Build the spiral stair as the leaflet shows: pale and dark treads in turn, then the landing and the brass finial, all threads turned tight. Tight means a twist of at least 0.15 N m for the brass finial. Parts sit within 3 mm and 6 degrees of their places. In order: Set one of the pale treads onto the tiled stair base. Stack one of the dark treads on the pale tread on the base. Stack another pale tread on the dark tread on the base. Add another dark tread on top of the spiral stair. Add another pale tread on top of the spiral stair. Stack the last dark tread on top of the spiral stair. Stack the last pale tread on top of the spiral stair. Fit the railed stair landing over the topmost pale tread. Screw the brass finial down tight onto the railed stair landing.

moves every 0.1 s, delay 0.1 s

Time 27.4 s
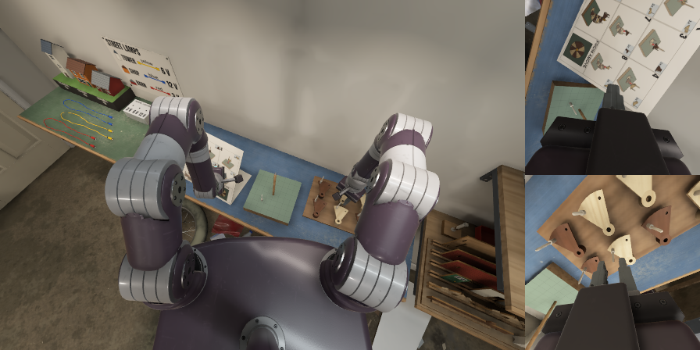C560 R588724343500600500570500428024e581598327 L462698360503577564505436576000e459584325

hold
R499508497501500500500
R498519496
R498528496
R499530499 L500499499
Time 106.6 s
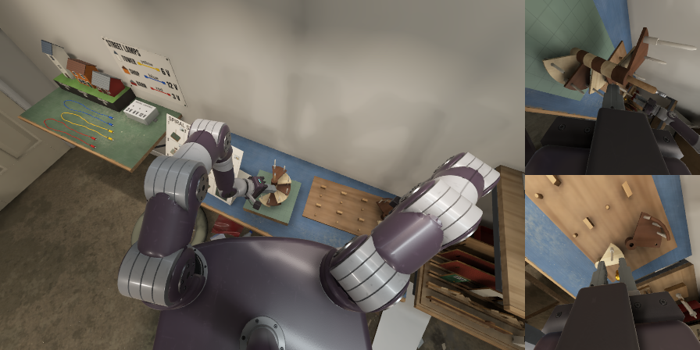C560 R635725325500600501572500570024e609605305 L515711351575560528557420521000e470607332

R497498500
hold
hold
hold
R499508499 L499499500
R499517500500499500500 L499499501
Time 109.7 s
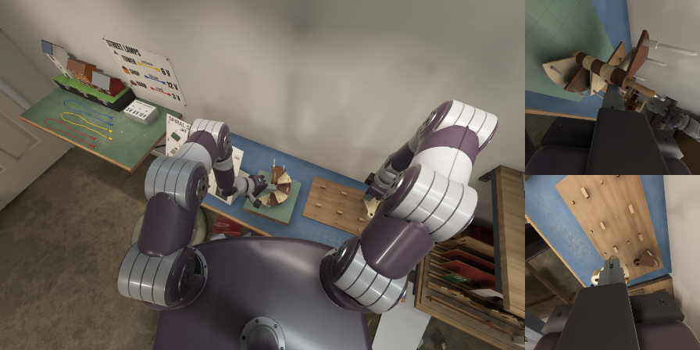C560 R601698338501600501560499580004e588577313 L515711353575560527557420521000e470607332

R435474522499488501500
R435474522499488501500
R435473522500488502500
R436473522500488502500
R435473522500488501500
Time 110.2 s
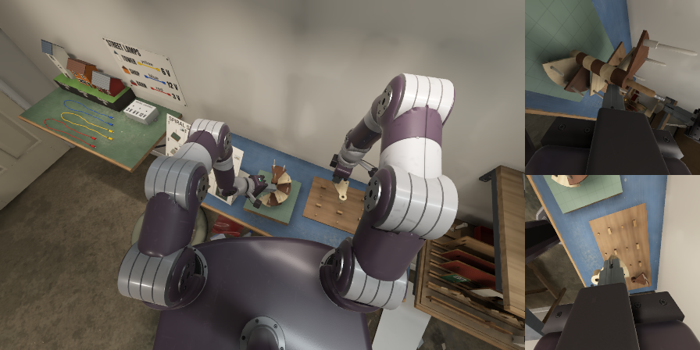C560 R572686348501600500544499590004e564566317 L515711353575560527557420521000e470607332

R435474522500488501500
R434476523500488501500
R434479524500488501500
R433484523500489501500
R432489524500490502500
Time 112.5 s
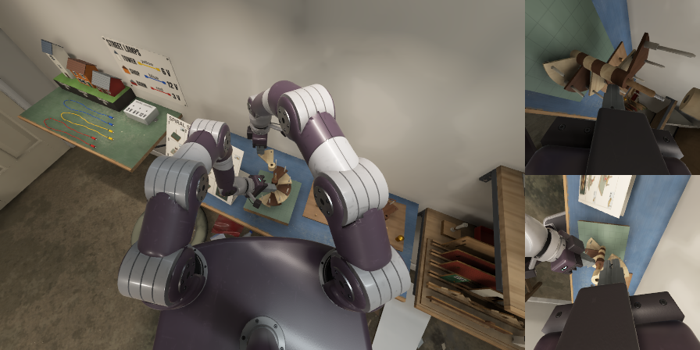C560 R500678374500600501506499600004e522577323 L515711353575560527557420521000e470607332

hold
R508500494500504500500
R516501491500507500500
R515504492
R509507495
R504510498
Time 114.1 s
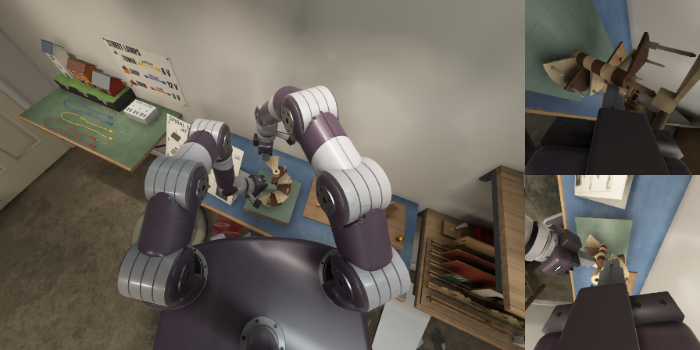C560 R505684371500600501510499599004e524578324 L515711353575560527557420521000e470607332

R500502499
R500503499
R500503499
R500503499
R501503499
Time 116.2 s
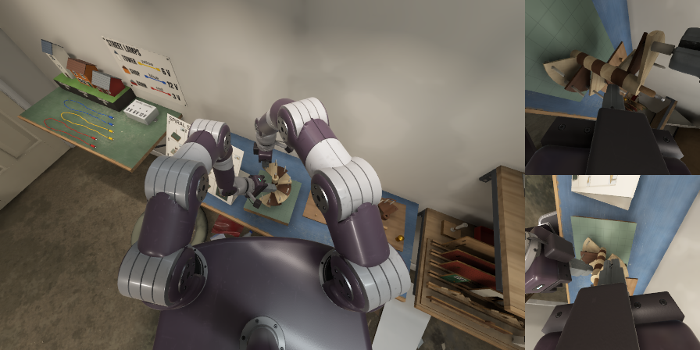C560 R505697371500600500507500600004e523588327 L516711353575560527557420521000e471607332

R500486499 L500499493
R501471499501501500520 L499498496
R507458496501504500500 L491492495
R517454493500510500500 L481485493500499500500
R536467488500525500500 L473484495499495500500
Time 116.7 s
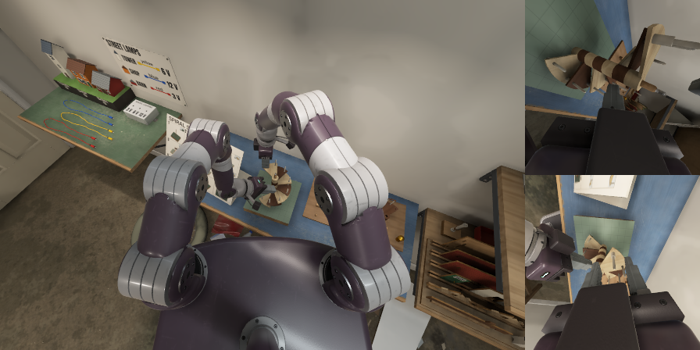C560 R506690370500600500508500600044e524579324 L515710350575560527557420521000e469606331

R554487484499540500500 L468485499498490501500
R562500482499550500500 L466489505497482502500
R561505482499553499500 L466492509496476503500
R556508483499553499500 L466495510496474504500
R552511484499553499500 L466496509495473504500
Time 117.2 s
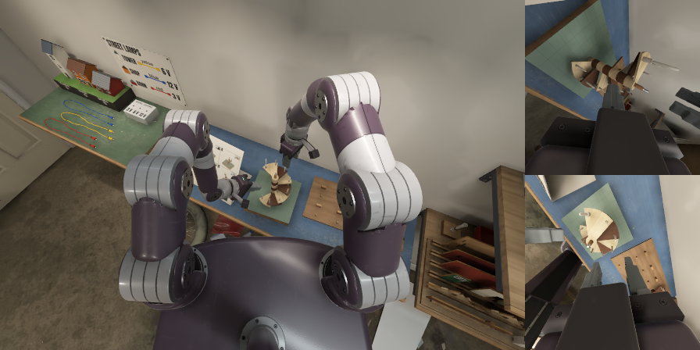C560 R528679365500600501564500577044e540567320 L499703351568563539553422534000e459598331

R548514484500553499500 L468496508495473504500
R546517485500553499500 L468496508496473504500
R545518486500553499500 L467496508496472505500
R543519487500553499500 L466496508495472504500
R543518488500553499500 L465495508495472504500
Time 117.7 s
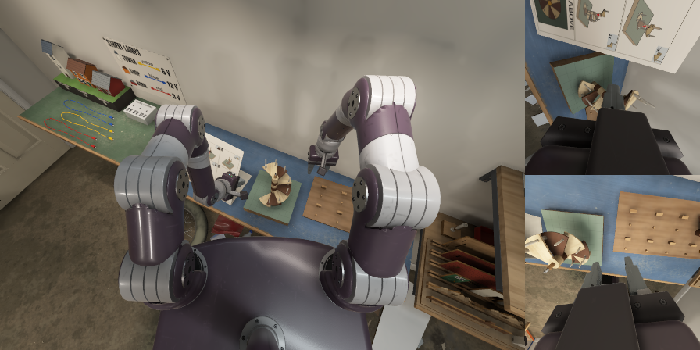C560 R556688357500600500599500484044e554570321 L480701356536571561532429563000e459592328

R542518487500553499500 L463495507496473504500
R541518487500553499500 L468495506497479504500
R541518487500553499500 L476496504498485503500
R542518487500553499500e532515502 L485497502499491502500e501497498
R542518487500553499500 L492498501499495501500
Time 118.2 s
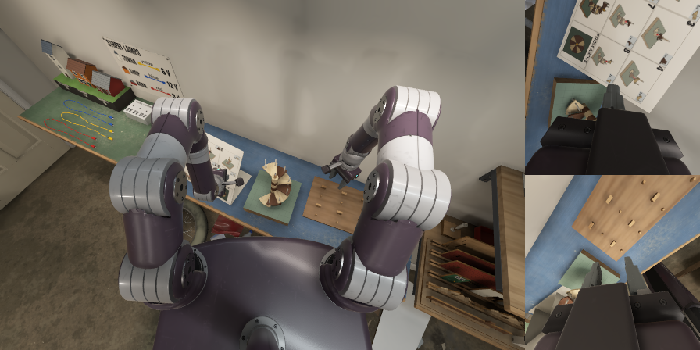C560 R578697351500600500544500410044e569576321 L464699360508576564507435576000e459586327

R543519487500554499500 L496499500
R543519487500553499500
R544518487500553499500
R545519486500553499500
R547520486500554498500
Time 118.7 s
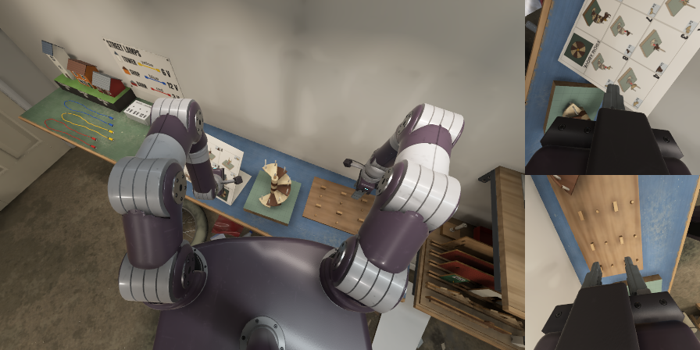C560 R600708345499600499453499412044e586587320 L461700360504577564504436577000e459586326

R548521486500554498500
R551522485500553499500
R554524484501553499500
R555524484501549498500
R551523484500543498500
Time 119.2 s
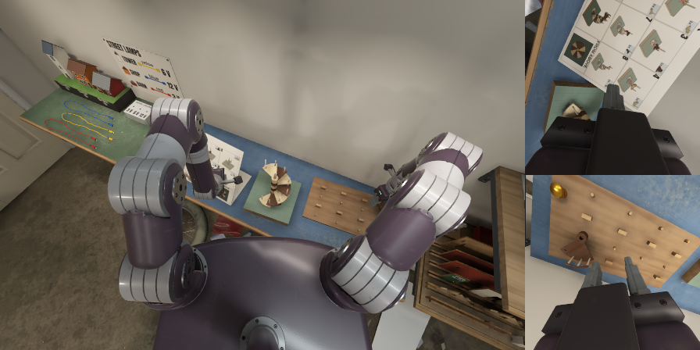C560 R626720338499600500401499488044e602601312 L461700360504577564504436577000e459586326

R538523487500530499500
R522523492500517499500
R510520496
R503514499500502498500
R500509500
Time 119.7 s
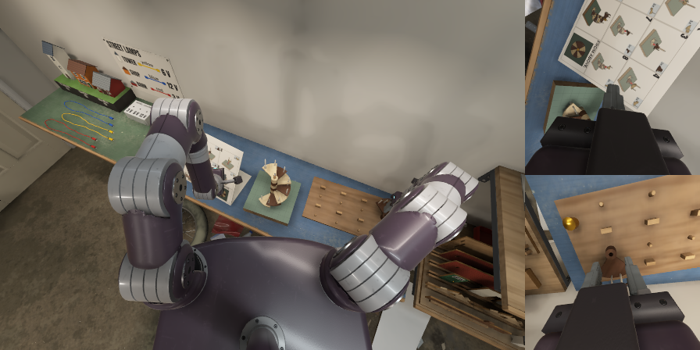C560 R642732333499600500406499534044e610618307 L461700360504577564505436577000e458586327

R499505499
R499502499
hold
hold
hold
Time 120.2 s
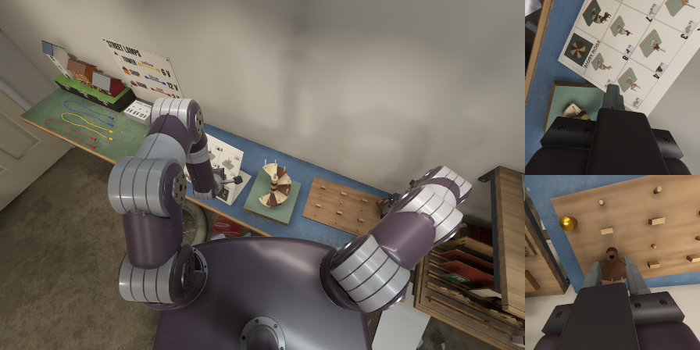C560 R643735333500600500406500535044e610621307 L461700360504577564505436577000e458586327

hold
hold
R498498499
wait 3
R500508498
R501517498
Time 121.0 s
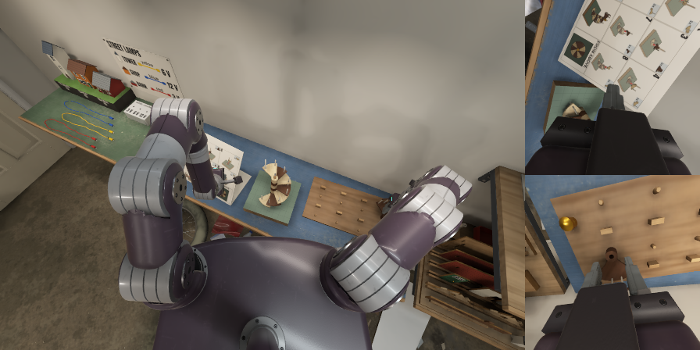C560 R642735333501600500406500535044e610621307 L461700360504577564504436577000e458586327

R500527499
R500530500501501500500
R499525499
R499515499e499519499
R499506499
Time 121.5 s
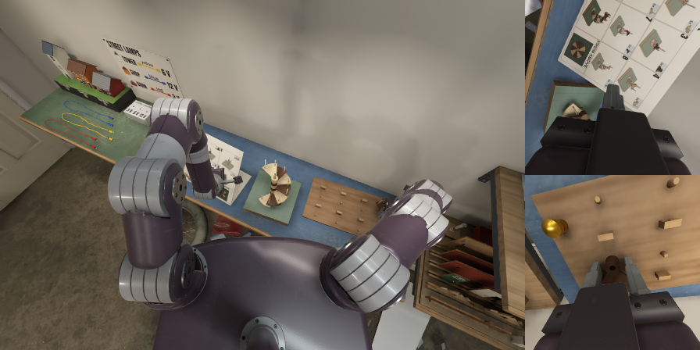C560 R642748333500600500406500535044e608636305 L461700360504577564505436577000e458586327

hold
hold
R499499499500500500460
R500499499500500500460
R499499499500500500471
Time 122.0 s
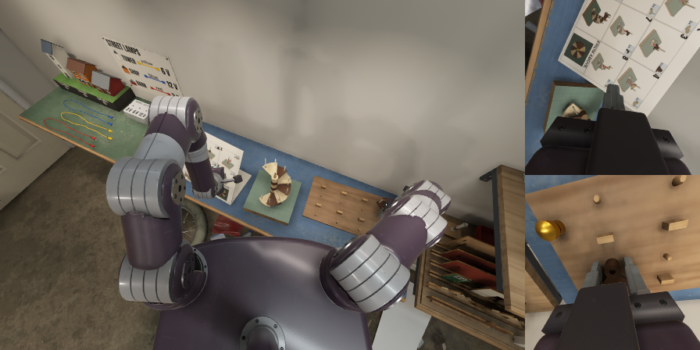C560 R643748333500600501406500535043e608636305 L461698360504577564504436577000e458585326

R499499499
hold
hold
R499484499
R499468499
R499453499
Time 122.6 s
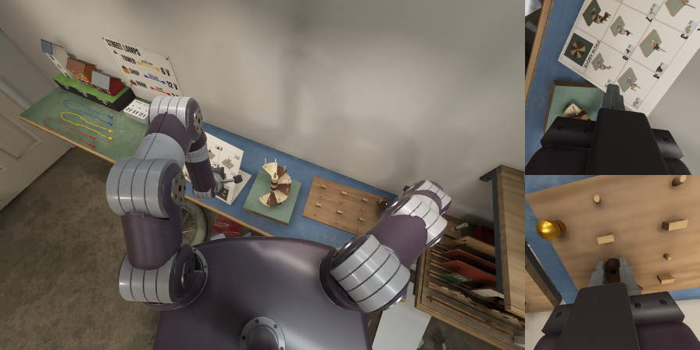C560 R643746333500600501406500535026e608634305 L461698360504577564505436577000e458585326

R496445499
R486442500499497500500
R472445502499493501500
R455455504499488501500
R443462506499484501500
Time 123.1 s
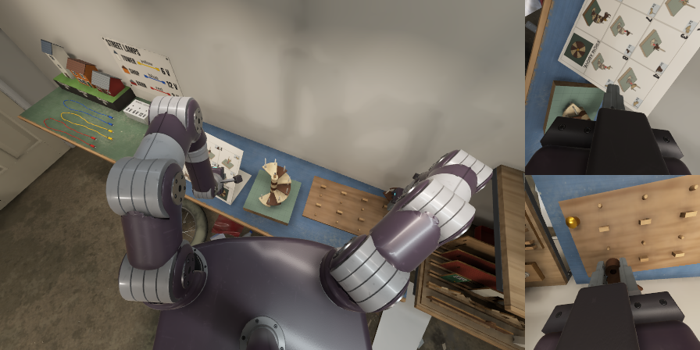C560 R638720334501600501405501531026e608604308 L461698360504577564505436577000e458585326

R437467507499480501500
R436468507500478501500
R435468506500476501500
R435468506500475502500
R436469506499473502500
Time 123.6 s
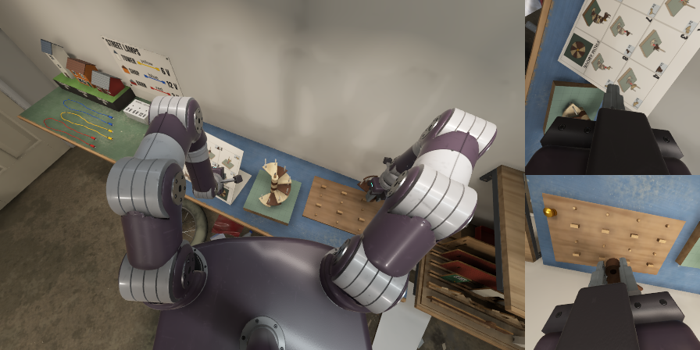C560 R607703337502600501400502496026e590580314 L461698360504577564504436577000e459585326

R436468507499472501500
R435468507500472501500
R435469507500473501500
R436469507499472501500
R436470507499473501500
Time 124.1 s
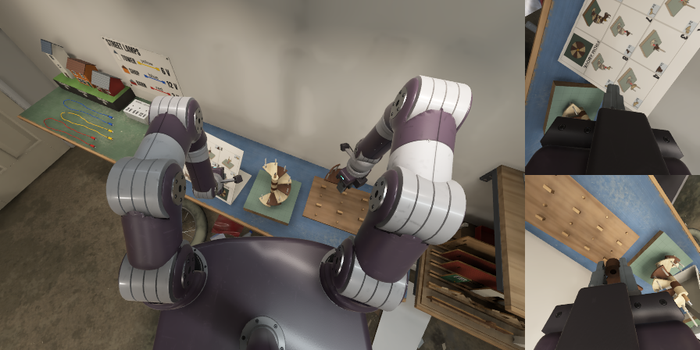C560 R575687341501600501414502450026e566564314 L461698360504577564504436577000e459585326

R435473507499473502500
R434477507500474502500
R432483507500475501500
R431489508500476501500
R430494509499478501500
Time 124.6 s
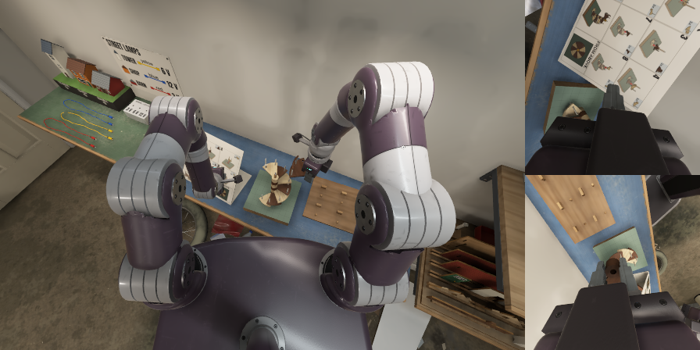C560 R542674346502600501446502416026e545556310 L461698360504577564504436577000e459585326

R433498508499481502500
R445503506500486502500
R461508503500491502500
R479511501500495501500
R493512500
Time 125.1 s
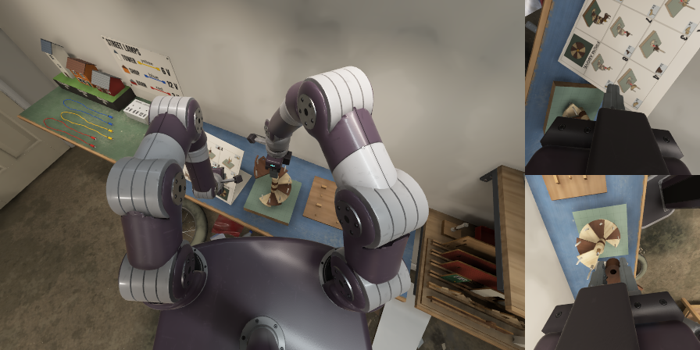C560 R512675349501600500472500404026e528560311 L462698360504577564504436577000e460585326

R500510500
R501505500
R500502499
hold
hold
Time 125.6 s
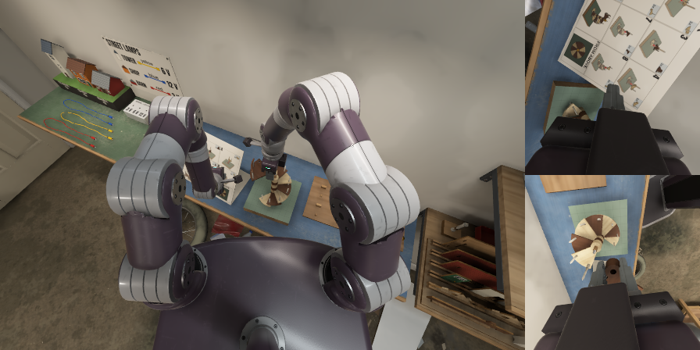C560 R510679349500600500474500403026e526564313 L461698360504577564504436577000e459585326

hold
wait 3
R502499498
hold
hold
R501500499
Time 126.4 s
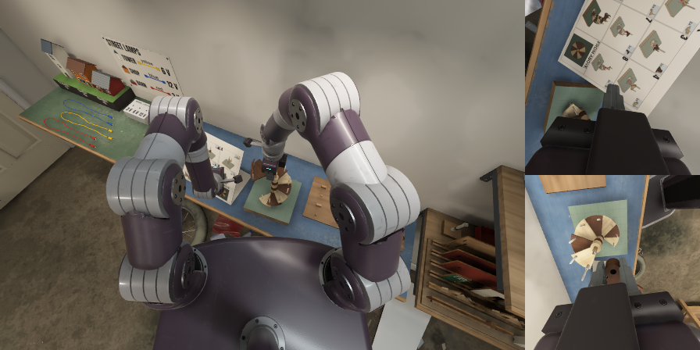C560 R510679349500600500474500403026e526564313 L462698360504577564504436577000e459585326

hold
R502499501501501500500
R505499508501503500500
R510500515500505500500
R513500519500504500500
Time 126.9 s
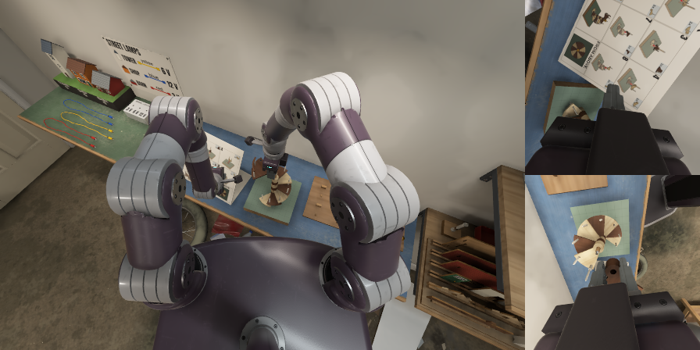C560 R512679352501600501471501404026e527564313 L462698360504577564504436577000e459585326

R512501519
R508506513
R505511507
R502512502
R501510499
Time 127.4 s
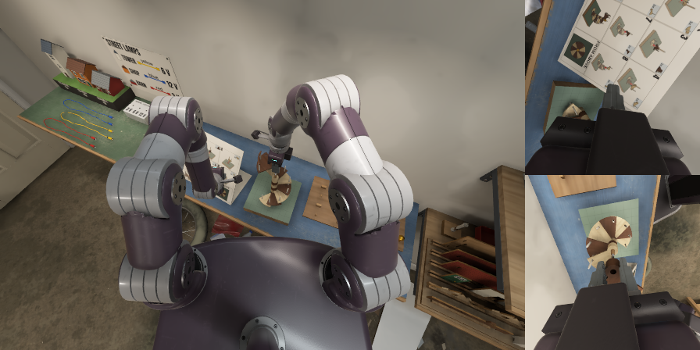C560 R516683359501600500469500405026e529568318 L461698360504577564504436577000e459585326

R500507499
R500504499
R500502499
hold
hold
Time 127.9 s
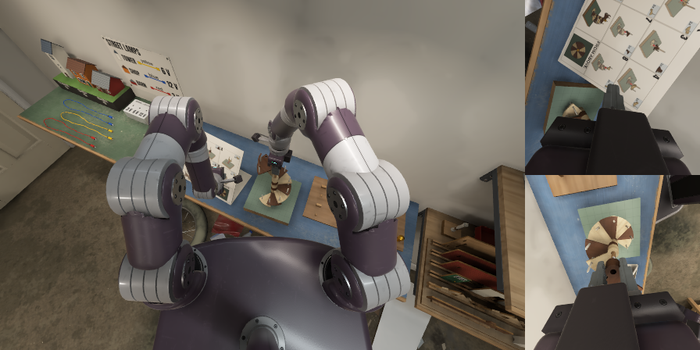C560 R516686359501600501469501405026e529571320 L462698360504577564504436577000e459585326

hold
R501500498
R501502498500501500500
R501503498
R501503499
R500503499
R500502499
